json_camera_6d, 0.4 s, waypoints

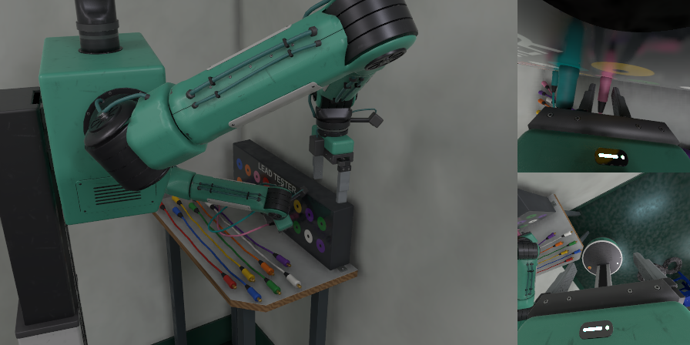R 152 26 1169, 0 91 42, 31 40 -86, 110. L 65 153 1739, 5 33 94, 40 85 -33, 31. Base. Camera 1738, 0 -91 -42
{"right": {"position": [0.152, 0.026, 1.169], "rotation": [0.951, -0.131, 0.281, 0.310, 0.401, -0.862], "gripper": 0.110}, "left": {"position": [0.065, 0.153, 1.739], "rotation": [0.913, -0.397, 0.089, 0.404, 0.855, -0.326], "gripper": 0.031}, "base": [0.000, 0.000, 0.000]}

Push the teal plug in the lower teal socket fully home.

{"right": {"position": [0.151, 0.026, 1.169], "rotation": [0.951, -0.131, 0.282, 0.310, 0.401, -0.862], "gripper": 0.110}, "left": {"position": [0.064, 0.149, 1.727], "rotation": [0.913, -0.398, 0.089, 0.404, 0.855, -0.326], "gripper": 0.031}, "base": [0.000, 0.000, 0.000]}
